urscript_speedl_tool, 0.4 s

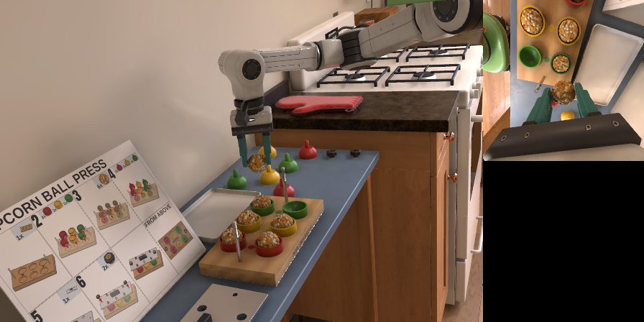R -26 445 1148, -1 100 1, -100 -1 3, 45. Base. Camera 598, -5 36 93, 99 14 0

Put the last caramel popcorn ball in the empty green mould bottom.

speedl(in_tool([0.132, -0.151, 0.038, 0.00, 0.00, 0.00]), a=5)
rq_move(141)
set_base([0.000, 0.000, 0.000])
